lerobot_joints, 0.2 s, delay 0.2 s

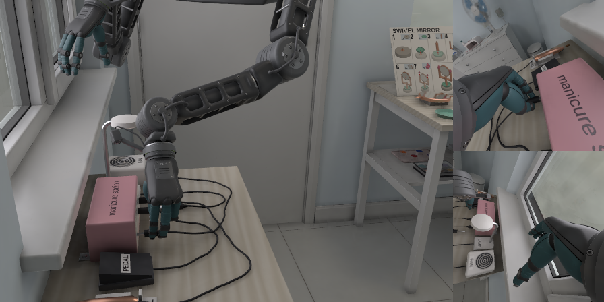R joints 11 19 -26 135 4 -103 33, 437 -139 294, 0 0 -100, 100 0 0, 96, tips 15 -12 123, 21 106 124, 4 106 125, -13 107 122. L joints 33 8 -38 59 -11 -71 87, 643 188 44, 8 -7 -99, -66 -75 0, 8, tips 14 -34 124, 23 -57 126, 7 -57 125, -10 -43 56. Torso joints 457. Camera 1266 671 539, -82 -43 -39, -47 88 1
{"right_j1.pos": 11.4, "right_j2.pos": 19.0, "right_j3.pos": -26.1, "right_j4.pos": 134.7, "right_j5.pos": 4.4, "right_j6.pos": -103.4, "right_j7.pos": 32.6, "right_grip.pos": 100, "right_thumb_x.pos": 14.9, "right_thumb_y.pos": -12.0, "right_thumb_z.pos": 123.1, "right_index_x.pos": 21.1, "right_index_y.pos": 105.6, "right_index_z.pos": 124.2, "right_middle_x.pos": 3.9, "right_middle_y.pos": 106.3, "right_middle_z.pos": 125.3, "right_ring_x.pos": -12.5, "right_ring_y.pos": 106.7, "right_ring_z.pos": 121.6, "left_j1.pos": 32.7, "left_j2.pos": 8.4, "left_j3.pos": -38.5, "left_j4.pos": 58.9, "left_j5.pos": -10.8, "left_j6.pos": -70.5, "left_j7.pos": 86.8, "left_grip.pos": 8, "left_thumb_x.pos": 13.8, "left_thumb_y.pos": -34.2, "left_thumb_z.pos": 124.4, "left_index_x.pos": 23.4, "left_index_y.pos": -57.0, "left_index_z.pos": 126.2, "left_middle_x.pos": 6.7, "left_middle_y.pos": -57.4, "left_middle_z.pos": 125.0, "left_ring_x.pos": -9.9, "left_ring_y.pos": -42.7, "left_ring_z.pos": 55.8, "t1.pos": 457.1}

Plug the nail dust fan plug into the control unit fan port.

{"right_j1.pos": 11.4, "right_j2.pos": 19.1, "right_j3.pos": -25.9, "right_j4.pos": 134.6, "right_j5.pos": 4.5, "right_j6.pos": -103.4, "right_j7.pos": 32.5, "right_grip.pos": 100, "right_thumb_x.pos": 14.9, "right_thumb_y.pos": -12.0, "right_thumb_z.pos": 123.1, "right_index_x.pos": 21.1, "right_index_y.pos": 105.6, "right_index_z.pos": 124.2, "right_middle_x.pos": 3.9, "right_middle_y.pos": 106.3, "right_middle_z.pos": 125.3, "right_ring_x.pos": -12.6, "right_ring_y.pos": 106.7, "right_ring_z.pos": 121.6, "left_j1.pos": 33.6, "left_j2.pos": 7.2, "left_j3.pos": -38.7, "left_j4.pos": 57.3, "left_j5.pos": -11.1, "left_j6.pos": -70.1, "left_j7.pos": 87.1, "left_grip.pos": 0, "left_thumb_x.pos": 19.9, "left_thumb_y.pos": -59.2, "left_thumb_z.pos": 114.4, "left_index_x.pos": 20.4, "left_index_y.pos": -41.0, "left_index_z.pos": 119.2, "left_middle_x.pos": 5.7, "left_middle_y.pos": -46.3, "left_middle_z.pos": 119.0, "left_ring_x.pos": -9.9, "left_ring_y.pos": -42.7, "left_ring_z.pos": 55.7, "t1.pos": 457.1}
